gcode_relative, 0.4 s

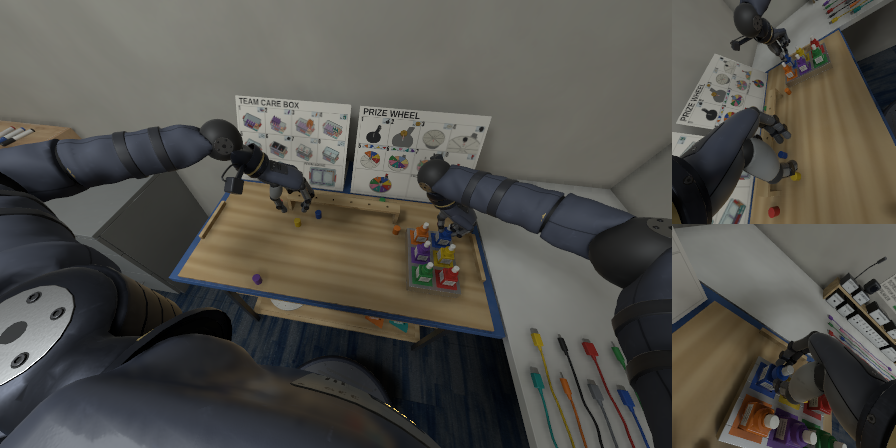R 595 -121 99, 1 0 -100, 18 -98 0, 17, tips 14 31 124, 24 63 125, 7 64 125, -10 43 56, -22 42 51. L 432 280 191, 0 0 -100, -57 82 0, 34, tips 14 -22 125, 24 -72 126, 6 -72 125, -10 -40 66, -22 -39 60. Base. Head 23 53. Camera 119 30 623, 56 24 -79, 39 -92 0

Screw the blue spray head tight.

T1 G91 G1 X-0.5 Y0.3 Z0.3 A-0.1 B-0.1 C-25.6 S3.4
T1 M100 (thumb) -2.1 -14.6 5.1
T1 M100 (index) 0.5 7.0 2.3
T1 M100 (middle) 0.9 6.8 3.2
T2 G91 G1 X-0.5 Y0.2 Z-0.2 A0.0 B0.0 C0.0 S34.5
